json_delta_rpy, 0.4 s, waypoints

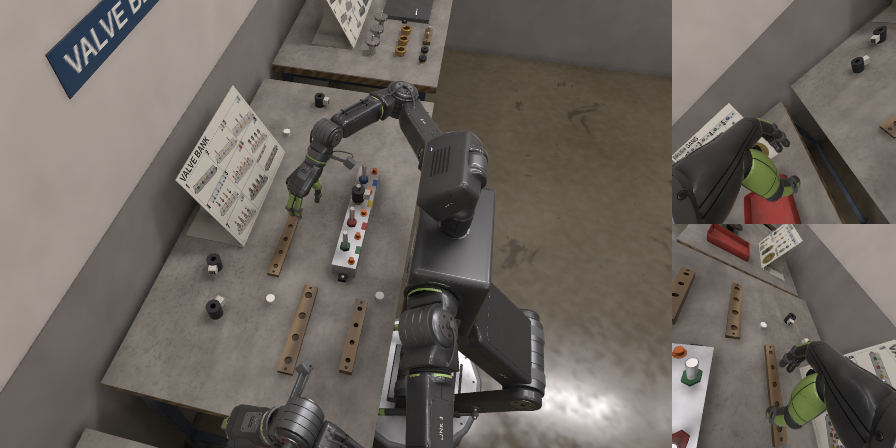R 408 -145 155, -2 2 -100, 53 85 1, 61, tips 15 9 124, 24 85 126, 6 85 125, -10 40 66, -21 39 60. L 335 476 218, 0 1 -100, -100 0 0, 44, tips 15 -17 124, 24 -77 125, 6 -76 125, -10 -40 66, -22 -39 60. Base. Camera 120 680 1212, 15 -59 -80, -97 -23 -1

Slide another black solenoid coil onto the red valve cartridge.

{"right": {"position": {"x": 112.5, "y": 120.8, "z": -3.8}, "rotation": {"roll": -0.7, "pitch": -0.7, "yaw": -23.1}, "thumb": {"thumb_x": 0.1, "thumb_y": -0.7, "thumb_z": 0.0}, "index": {"index_x": 0.0, "index_y": 0.5, "index_z": -0.5}, "middle": {"middle_x": 0.0, "middle_y": 0.5, "middle_z": 0.1}, "ring": {"ring_x": 0.0, "ring_y": 0.0, "ring_z": -0.2}, "little": {"little_x": -0.5, "little_y": 0.3, "little_z": -0.6}}, "left": {"position": {"x": 0.8, "y": 0.6, "z": -0.5}, "rotation": {"roll": -0.1, "pitch": 0.0, "yaw": 0.0}, "thumb": {"thumb_x": 0.1, "thumb_y": 0.0, "thumb_z": 0.1}, "index": {"index_x": 0.0, "index_y": -0.1, "index_z": 0.0}, "middle": {"middle_x": -0.3, "middle_y": -0.6, "middle_z": -0.3}, "ring": {"ring_x": -0.1, "ring_y": -0.1, "ring_z": -0.4}, "little": {"little_x": 0.2, "little_y": 0.0, "little_z": 0.1}}, "base": {"forward": -0.1, "left": -0.1, "turn_left": 0.0}}
